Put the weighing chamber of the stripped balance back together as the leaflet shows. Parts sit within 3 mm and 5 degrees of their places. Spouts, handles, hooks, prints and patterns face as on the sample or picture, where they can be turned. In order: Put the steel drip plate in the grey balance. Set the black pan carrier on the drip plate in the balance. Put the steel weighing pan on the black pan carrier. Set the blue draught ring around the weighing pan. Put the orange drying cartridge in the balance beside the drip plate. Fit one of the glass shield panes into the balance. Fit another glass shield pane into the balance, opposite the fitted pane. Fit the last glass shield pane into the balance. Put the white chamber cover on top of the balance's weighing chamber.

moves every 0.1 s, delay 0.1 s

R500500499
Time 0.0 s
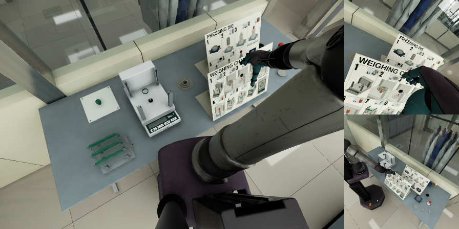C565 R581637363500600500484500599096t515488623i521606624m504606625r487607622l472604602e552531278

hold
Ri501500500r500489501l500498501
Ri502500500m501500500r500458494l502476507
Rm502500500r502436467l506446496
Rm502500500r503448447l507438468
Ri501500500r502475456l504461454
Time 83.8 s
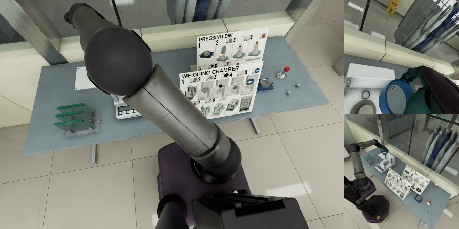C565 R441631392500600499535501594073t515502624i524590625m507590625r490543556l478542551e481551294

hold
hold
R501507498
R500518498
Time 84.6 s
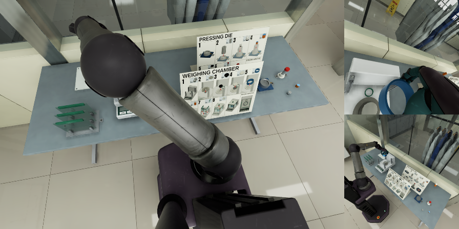C565 R441642391500600499535501594073t515502624i524590625m507590625r490543556l478542551e478553295

R498567494500499500500
R498569494
R499568494
R499566495
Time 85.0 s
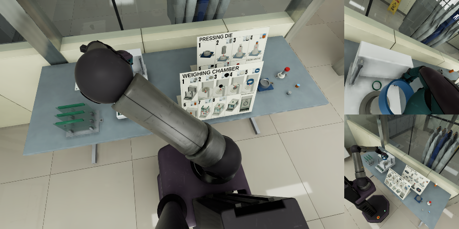C565 R440663389500600499534501594073t515502624i524590625m507590625r490543556l478542551e471562297

R500557496
R501548497
R501535498
R501525499
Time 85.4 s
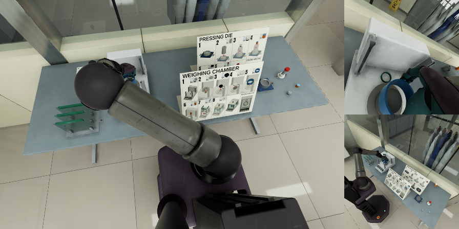C565 R439682388500600499534501594073t515502624i524590625m507590625r490543556l478542551e464573299

R501515499
hold
hold
hold
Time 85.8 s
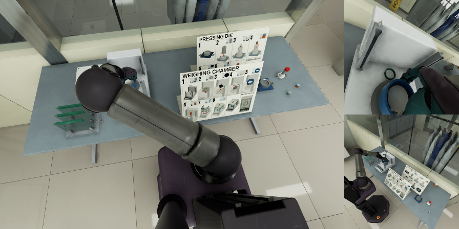C565 R439687388500600499534501594073t515502624i524590625m507590625r490543556l478542551e461578300

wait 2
R501500500
R502502500500500499500
R502504501
R502505500
R501505500
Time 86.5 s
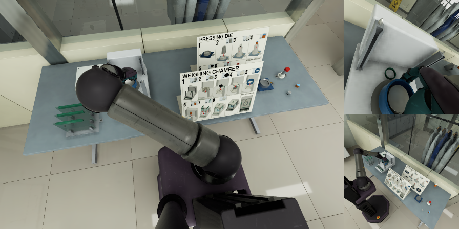C565 R439688388501600499534500594073t515502624i524590625m507590625r490543556l478542551e461579300

R501505500
R501505500t502513501m499493500
R501505499
R501503499
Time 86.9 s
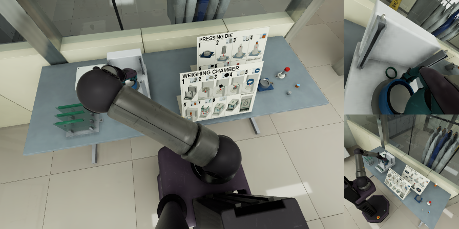C565 R440690389501600499534500594073t515502624i523590625m507590625r490543556l478542551e460580301

hold
hold
Rt500507500i500497500m500497499
Rt499500500i501500500m500500501
Rt500498500i500502500m500502500
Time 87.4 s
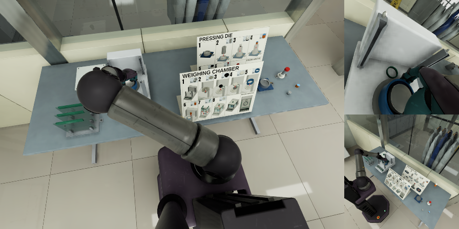C565 R439691389501600499534500594074t516501624i523590625m506590625r490543556l478542551e460581301

Rt500496500i500504500m500504500
Rt500495500i499507500m500507499r500499502l500499501
Rt499496500i500506500m500506500r500497503l500498505
Rt499499500i500503500r500498506l500499504
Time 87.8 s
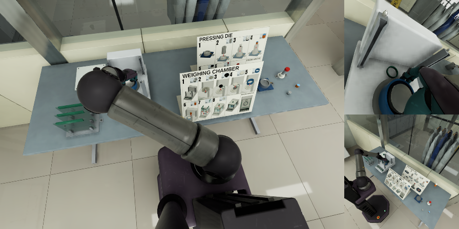C565 R439691389501600499534500594084t516496624i523596625m506595625r490542557l478541551e460581301

Rr500499504l501498504
Rr500500503l501499504
Rr500500502l501499504
Rr500500502
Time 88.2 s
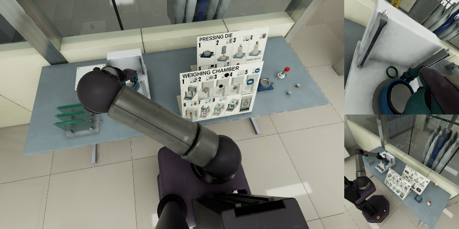C565 R439691389501600499534500594086t515496624i524597625m506598625r490540562l479539557e460581301

Rr500500502
Rr500500502l500500501
Rr500500502
Rr500500502
R501495499
R501486499
R502472499
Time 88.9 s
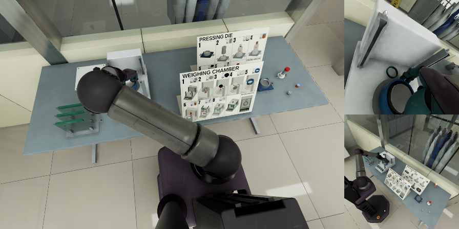C565 R439691389501600499534500594086t515496624i524597625m506598625r490540566l478539559e460581301

R503457500
R507445502501500502500
R512436505501500503500
R520433509502500504500
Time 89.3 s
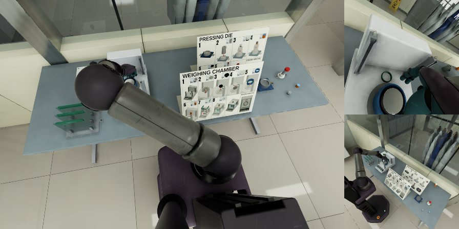C565 R440680389501600500534500594086t515496624i524597625m506598625r490540566l478539560e464573299

R529434513502500504500
R538439518502500505500
R546447522502500505500
R553456526502500506500
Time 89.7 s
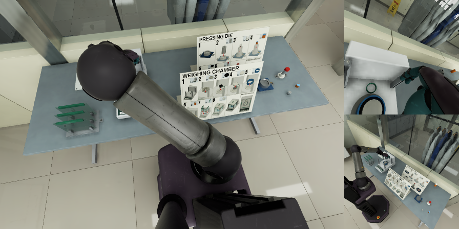C565 R447659393496600502534500594086t515496624i524597625m506598625r490540566l478539560e474559298

R558465529502500506500
R562473531502500506500
R564479532503501506500
R566484533503501506500
